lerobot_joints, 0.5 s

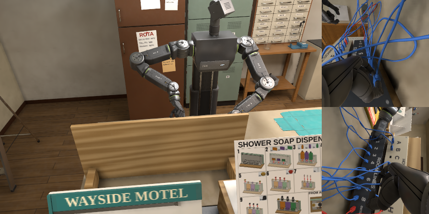R joints 68 79 -103 131 -2 -46 29, 467 -303 184, 56 -47 -68, 64 77 -1, 16, tips 14 19 90, 14 60 91, 5 37 62, -9 34 55, -18 33 50. L joints 54 17 -89 73 12 -16 -4, 589 -68 72, 74 -8 -67, 1 99 -10, 5, tips 16 -26 91, 15 -49 93, 6 -38 52, -8 -37 46, -18 -36 42. Torso joints 815. Base. Camera 1599 -432 1019, -84 4 -54, 7 100 -4
{"right_j1.pos": 68.5, "right_j2.pos": 79.4, "right_j3.pos": -102.9, "right_j4.pos": 130.8, "right_j5.pos": -1.6, "right_j6.pos": -46.5, "right_j7.pos": 29.1, "right_grip.pos": 20, "right_thumb_x.pos": 14.1, "right_thumb_y.pos": 19.2, "right_thumb_z.pos": 90.2, "right_index_x.pos": 13.9, "right_index_y.pos": 59.6, "right_index_z.pos": 91.3, "right_middle_x.pos": 5.2, "right_middle_y.pos": 36.8, "right_middle_z.pos": 62.4, "right_ring_x.pos": -8.6, "right_ring_y.pos": 34.1, "right_ring_z.pos": 55.1, "right_little_x.pos": -17.7, "right_little_y.pos": 32.7, "right_little_z.pos": 49.8, "left_j1.pos": 54.1, "left_j2.pos": 16.7, "left_j3.pos": -89.3, "left_j4.pos": 73.2, "left_j5.pos": 11.6, "left_j6.pos": -15.6, "left_j7.pos": -4.3, "left_grip.pos": 6, "left_thumb_x.pos": 15.7, "left_thumb_y.pos": -26.4, "left_thumb_z.pos": 91.4, "left_index_x.pos": 14.9, "left_index_y.pos": -49.0, "left_index_z.pos": 93.4, "left_middle_x.pos": 5.7, "left_middle_y.pos": -38.0, "left_middle_z.pos": 52.0, "left_ring_x.pos": -8.3, "left_ring_y.pos": -36.8, "left_ring_z.pos": 46.3, "left_little_x.pos": -18.1, "left_little_y.pos": -35.6, "left_little_z.pos": 42.0, "t1.pos": 814.9, "forward.pos": 0.0, "left.pos": 0.0, "turn_left.pos": 0.0}

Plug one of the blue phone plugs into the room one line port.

{"right_j1.pos": 68.5, "right_j2.pos": 79.4, "right_j3.pos": -102.9, "right_j4.pos": 130.8, "right_j5.pos": -1.6, "right_j6.pos": -46.5, "right_j7.pos": 29.1, "right_grip.pos": 20, "right_thumb_x.pos": 14.2, "right_thumb_y.pos": 19.1, "right_thumb_z.pos": 90.4, "right_index_x.pos": 13.8, "right_index_y.pos": 59.5, "right_index_z.pos": 91.3, "right_middle_x.pos": 5.2, "right_middle_y.pos": 36.8, "right_middle_z.pos": 62.5, "right_ring_x.pos": -8.7, "right_ring_y.pos": 34.2, "right_ring_z.pos": 55.2, "right_little_x.pos": -17.4, "right_little_y.pos": 32.7, "right_little_z.pos": 49.8, "left_j1.pos": 60.0, "left_j2.pos": 15.2, "left_j3.pos": -96.8, "left_j4.pos": 71.9, "left_j5.pos": 17.8, "left_j6.pos": -15.7, "left_j7.pos": -5.7, "left_grip.pos": 0, "left_thumb_x.pos": 16.1, "left_thumb_y.pos": -39.5, "left_thumb_z.pos": 84.5, "left_index_x.pos": 18.1, "left_index_y.pos": -35.9, "left_index_z.pos": 85.3, "left_middle_x.pos": 5.8, "left_middle_y.pos": -37.3, "left_middle_z.pos": 52.6, "left_ring_x.pos": -8.3, "left_ring_y.pos": -36.9, "left_ring_z.pos": 46.2, "left_little_x.pos": -18.6, "left_little_y.pos": -35.6, "left_little_z.pos": 41.7, "t1.pos": 814.9, "forward.pos": -0.1, "left.pos": 0.1, "turn_left.pos": 0.0}
